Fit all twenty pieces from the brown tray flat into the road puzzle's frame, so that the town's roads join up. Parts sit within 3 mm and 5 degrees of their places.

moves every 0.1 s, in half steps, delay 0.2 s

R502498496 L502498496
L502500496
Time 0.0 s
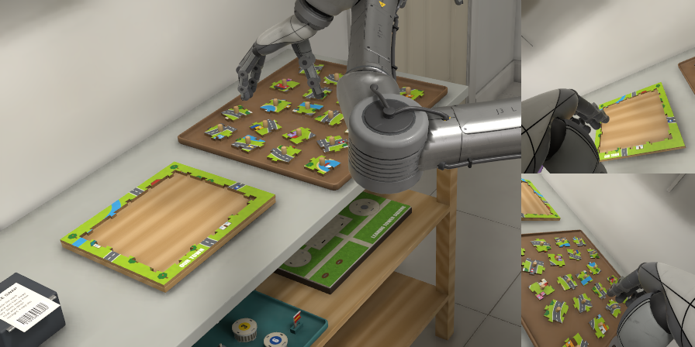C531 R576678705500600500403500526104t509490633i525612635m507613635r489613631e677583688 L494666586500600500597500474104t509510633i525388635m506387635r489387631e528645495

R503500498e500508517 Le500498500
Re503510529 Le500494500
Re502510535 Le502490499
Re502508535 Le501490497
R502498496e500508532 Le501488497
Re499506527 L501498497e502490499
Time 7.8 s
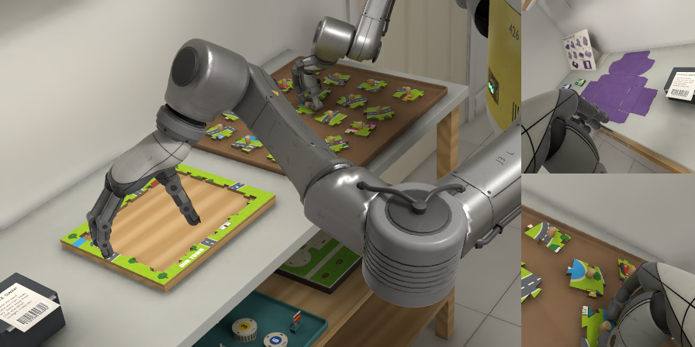C531 R505738711500600500454500589008t517533622i519569623m507547580r489544571e573623712 L446666489501600500594499535104t509510633i525388635m506387635r489387631e527640433

Rt501505500
Rt500501500i500499500
R501496497t500502499i500498498m500500498r500500498
R501486497500496500500m500500497r500500497
R501470497501490502500t500504499i500496499m500500496r500500497
R497458492501482502500m500500497r500500497
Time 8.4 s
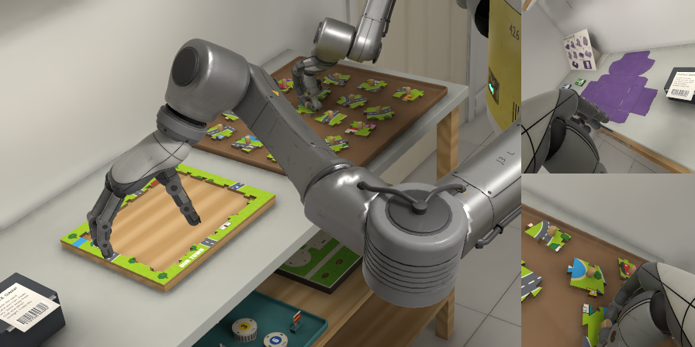C531 R506739711500600500454500589001t518539622i519564624m507547580r489544571e573624712 L446666489501600500594499535104t509510633i525388635m506387635r489387631e527640433

R486452480500476500500m500500497r500501497
R462462456500474500500
R442478433500474500500
R429490422498474501500
R431496421498474501500
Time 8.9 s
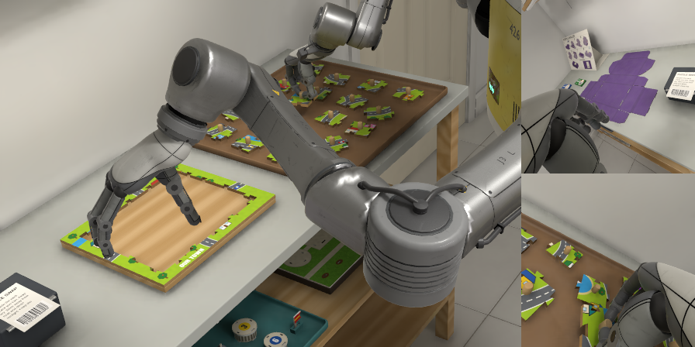C531 R501729706500600501439499580000t518539622i519564624m507547575r489545566e575617711 L446665489500600500594500535104t509510633i525388635m506387635r489387631e527640433

R431498421501474502500
R433496420501474502500
R433496420501474502500e448552492
R431498421499474503500e443548488
R431498421498474501500
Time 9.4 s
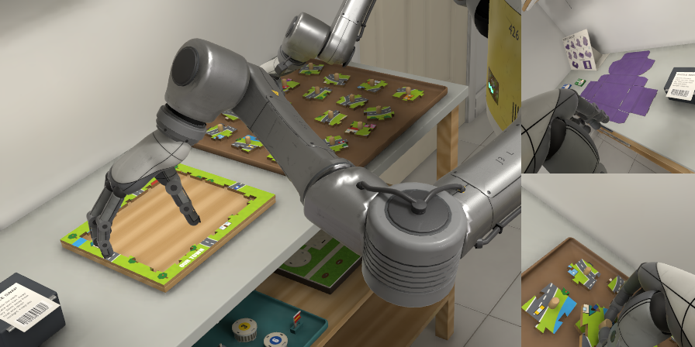C531 R482729685500600501422499562000t518539622i519564624m507547574r489545566e565631711 L446666489501600500594499535104t509510633i525388635m506387635r489387631e527640433

R431496421500474500500
R431496421501474502500
R433496420499474503500
R431496421499472503500
R431496421499472503500
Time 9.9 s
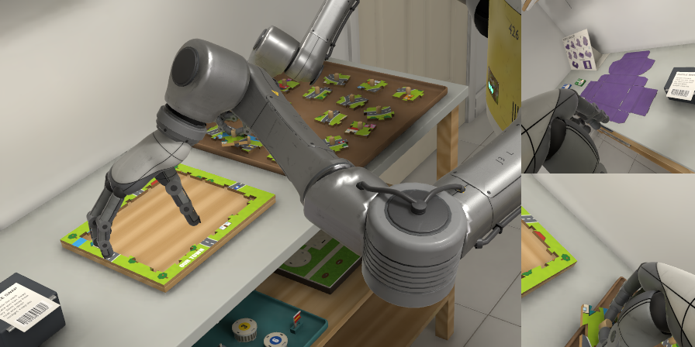C531 R462729664500600501409499541000t518539622i519564624m507547574r489545566e550644706 L446666489501600500594499535104t509510633i525388635m506387635r489387631e527640433

R431496421499474503500e434528458
R431498421499474503500e430522451
R431498421499474503500
R433496420499474503500
R432496423499474503500
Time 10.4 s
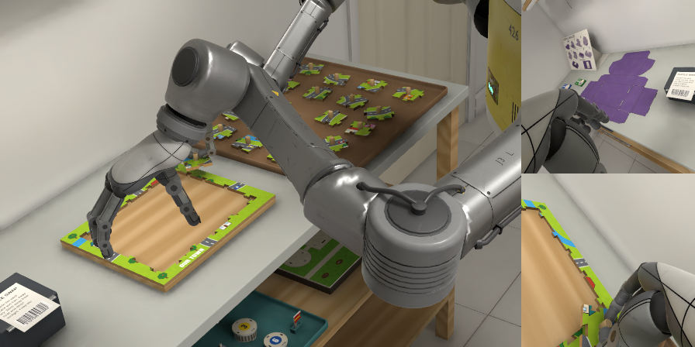C531 R442729642499600500401499516000t518539622i519564624m507547574r489545566e532652695 L446666489501600500594500535104t509510633i525388635m506387635r489387631e527640433

R432496423499474503500
R432496423499474503500
R431498421499474503500
R432498423499474503500
R432496423499474503500e437496412
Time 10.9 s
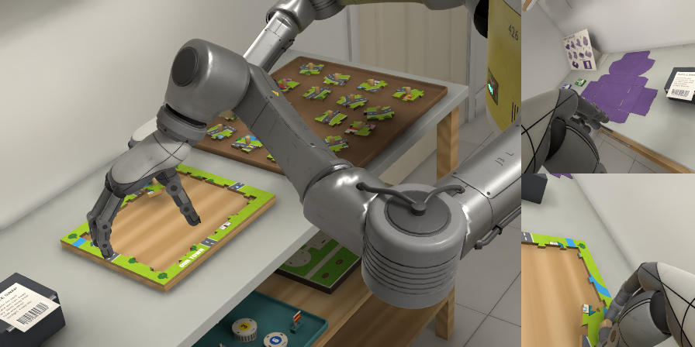C531 R422728621498600500400498491000t518539622i519564624m507547574r489545566e516656679 L446666489501600500594500535104t509510633i525388635m506387635r489387631e527640433

R430498424499474503500
R434500429499476503500
R450506445499478503500
R468512464499482503500
R487514485499488503500
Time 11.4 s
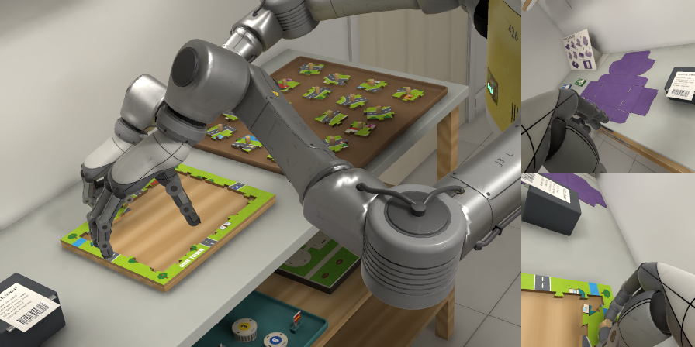C531 R403729599498600499406498466000t518539622i519564624m507547574r489545566e500656656 L446666489501600500594499535104t509510633i525388635m506387635r489387631e528640433

R499516498
R502510503498498501500
hold
R504498502501500502500
hold
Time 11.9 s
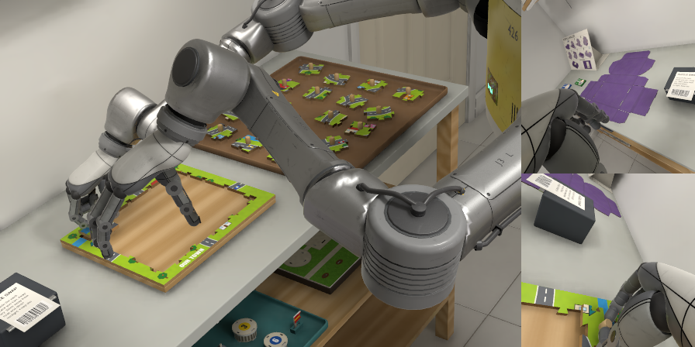C531 R398733594497600498410497457000t518539622i519564624m507547574r489545566e497657647 L446666489501600500594499535104t509510633i525388635m506387635r489387631e528640433

hold
hold
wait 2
R506498501t500503499i501496498m500501499
hold
R506498501
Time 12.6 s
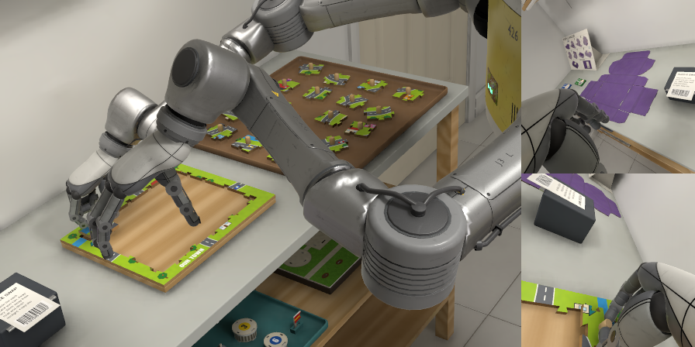C531 R398733594497600499410497456000t518539622i519564624m507547574r489545566e497657648 L446666489501600500594499535104t509510633i525388635m506387635r489387631e528640433

hold
hold
R500502500501500497500
R497506502
R498504501
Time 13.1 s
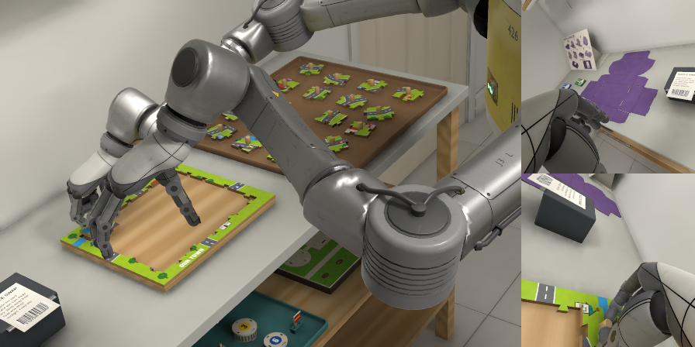C531 R399733595497600499410497456000t518539622i519563624m507548574r489545566e497657648 L446666489501600500594499535104t509510633i525388635m506387635r489387631e528640433

R503502501
hold
R506500501
R504504499
R503506501
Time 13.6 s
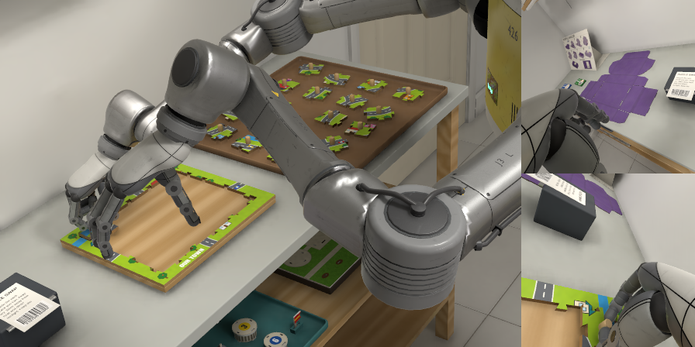C531 R398734595498600499410498456000t518539622i519563624m507548574r489545566e497658646 L446666489501600500594499535104t509510633i525388635m506387635r489387631e528640433

R503504501
hold
hold
hold
R504500499t500501499i500498499
R504502499t500501500i500499500
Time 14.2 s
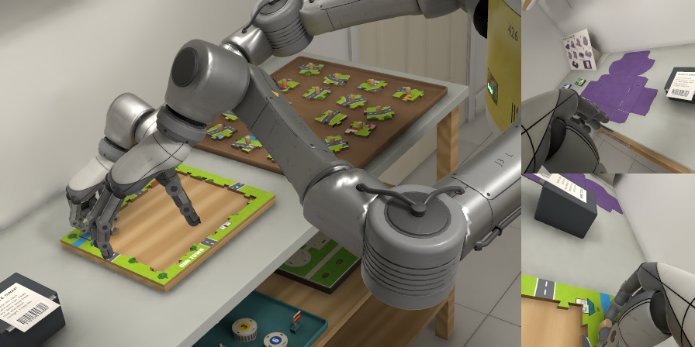C531 R398736595498600499410498456000t518539622i519563624m507548574r489545566e497659645 L446666489501600500594499535104t509510633i525388635m506387635r489387631e528640433

R503502501t500499500i500501500
R503500501i500501500
Rt500499500i500501500
R504496499500502500500t500499500i500502500
R506480501500506500500t499495500i499505500
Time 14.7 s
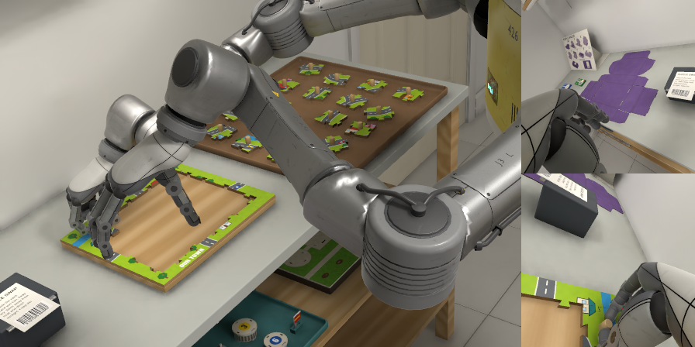C531 R398737595498600499410498456002t518538622i519565624m507548574r489545566e497659645 L446666489501600500594499535104t509510633i525388635m506387635r489387631e528640433

R509466506500512500500t499492500i499508500m500500503r500499503
R524464525500522500500i499505500m500499505r500499504
R543472545499528498500m500499505r500499504
R562484564499530498500m500500503e535494578
R571496575502532499500r500500502e544498581
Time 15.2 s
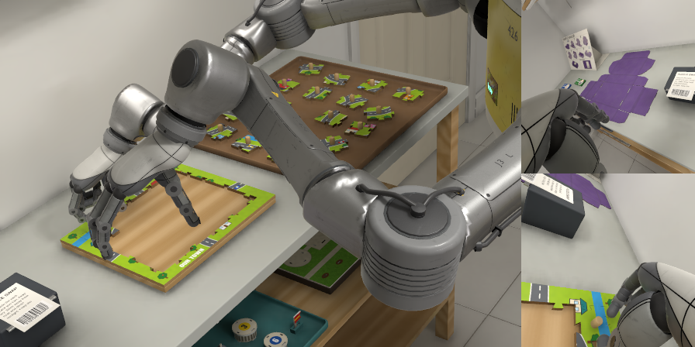C531 R401731598498600499405498468013t516530622i518572624m507547577r489544569e498657651 L446666488501600500594499535104t509510633i525388635m506387635r489387631e528640433

R575500580501532497500m500500501e545502576
R573502578499532498500e550500572
R572502579499532498500
R575500580501530497500
R575500580501530497500
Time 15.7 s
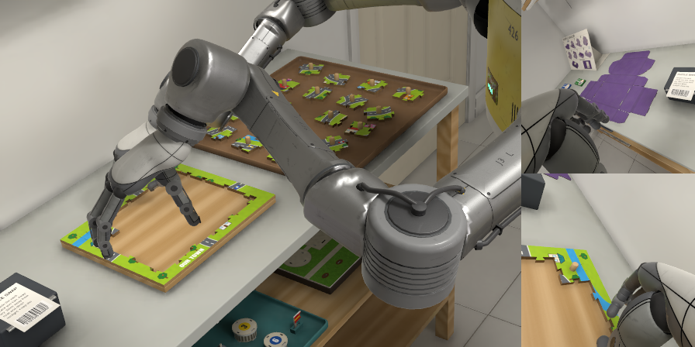C531 R419729619498600499400498498014t516529622i518572624m507547580r489544571e511656674 L446666489501600500594499535104t509510633i525388635m506387635r489387631e528640433

R573502578501532497500
R572500579501532497500
R572500579501532497500e551482545
R573500578501532497500e547476540
R575502580501532497500
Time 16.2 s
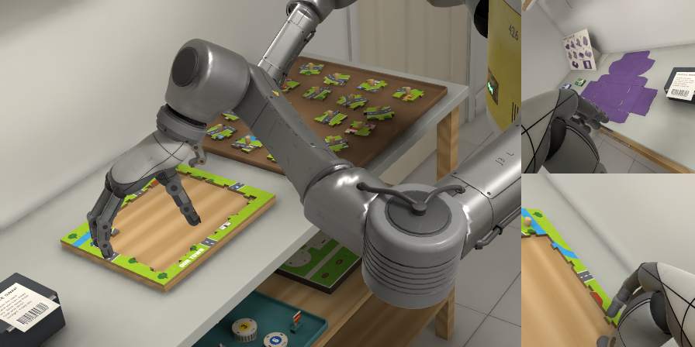C531 R437729638498600500403498524014t516529622i518572624m507547580r489544572e527655691 L446666489501600500594499535104t509510633i525388635m506387635r489387631e528640433

R575502580501532497500
R575500580501532497500
R575500580501530497500
R572502576501530497500
R560508563501528497500
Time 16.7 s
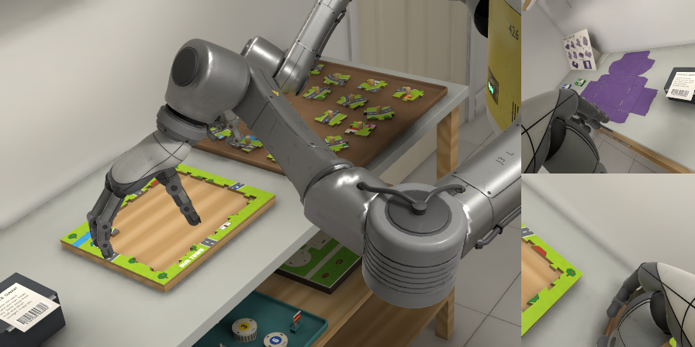C531 R458730662499600500416499555014t516529622i518572624m507547580r489544572e543648702 L446666489501600500594499535104t509510633i525388635m506387635r489387631e528640433

R546514549501524497500
R527520528501516497500
R512522511502510499500e493506497
R507514503e489508495
hold
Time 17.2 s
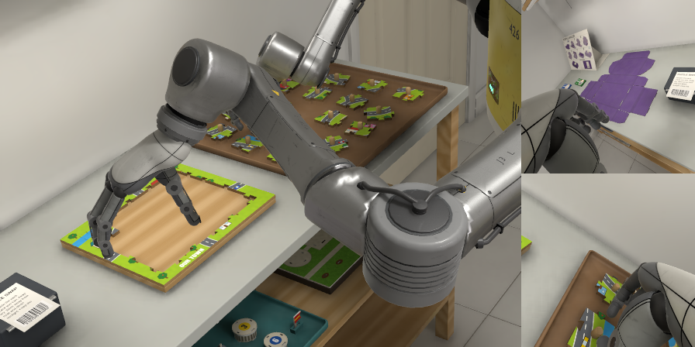C531 R470733675500600499429500571014t516529622i518572624m507547580r489544572e553643707 L446666489501600500594499535104t509510633i525388635m506387635r489387631e527640433

hold
hold
R502498499
hold
R501498497
R498498497
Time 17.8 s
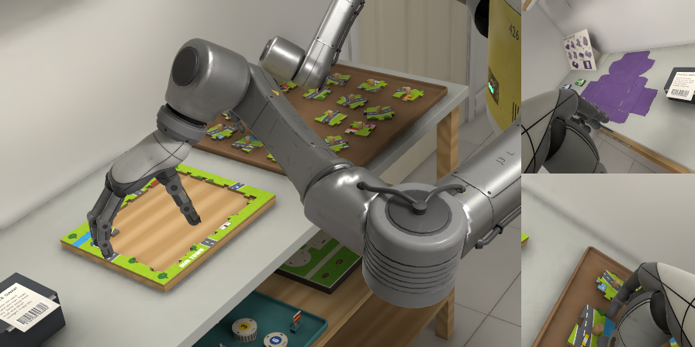C531 R471735676500600500430500572014t516529622i518572624m507547580r489544572e552644707 L446666489501600500594499535104t509510633i525388635m506387635r489387631e527640433

hold
hold
hold
R503506498t501504500i501496500
R502516499t501505500i501494500
R502518499t501505500i501494500
